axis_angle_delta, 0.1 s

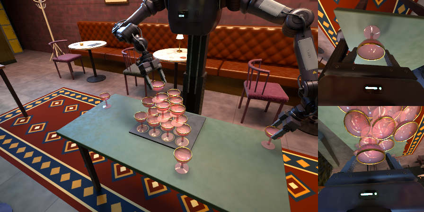R 450 -31 1046, 13 51 -85, -97 25 0, 88. L 298 550 836, 0 -41 -91, 100 1 0, 79. Base. Camera 1124 351 1399, -74 -41 -53, -48 88 -2

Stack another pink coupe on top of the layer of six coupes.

right position: 0.0 0.0 0.3; gripper: 9.3
left position: 0.0 0.0 0.3; gripper: 6.9
base: 0.0 0.0 0.0
